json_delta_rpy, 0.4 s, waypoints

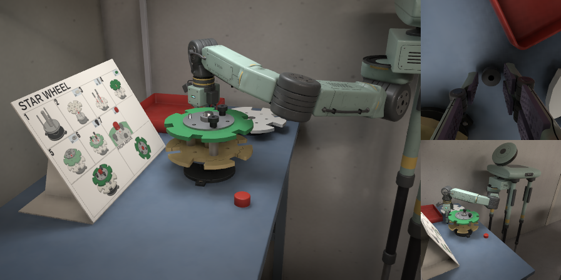R 725 58 901, 0 0 -100, -50 -87 0, 35. Base. Camera 371 1198 1380, 26 -88 -39, -96 -28 -1

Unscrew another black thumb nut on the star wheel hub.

{"arm": {"position": {"x": -5.9, "y": 14.1, "z": 94.8}, "rotation": {"roll": -0.1, "pitch": 0.6, "yaw": -37.0}}}
